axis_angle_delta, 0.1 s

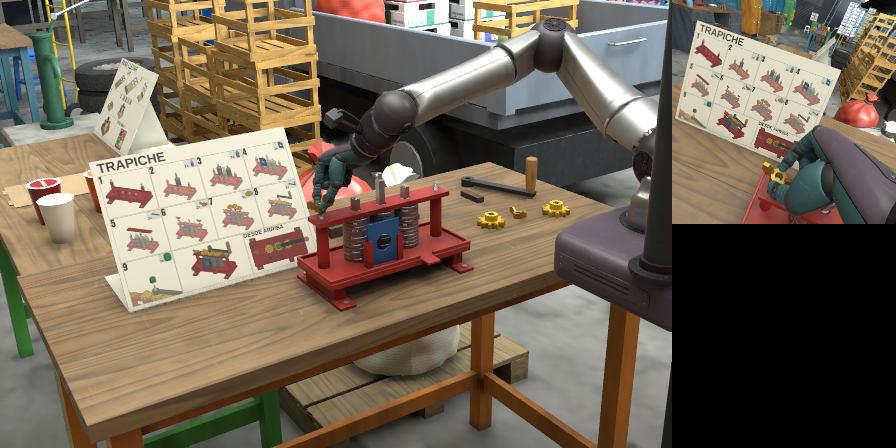R 519 394 183, 3 37 -93, 100 -1 3, 6, tips 19 32 124, 15 61 126, 6 45 63, -10 43 56, -22 42 51. Base. Camera -736 1049 707, 81 -44 -37, -49 -87 -5

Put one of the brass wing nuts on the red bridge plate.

position: 0.0 0.0 -0.6; rotation: -0.65 -0.66 -0.38 0.1; gripper: 0.0; thumb: 0.0 2.4 -0.9; index: 0.4 -2.4 -0.9; middle: 0.0 0.0 0.0; ring: 0.0 0.0 0.0; little: 0.0 0.0 0.0
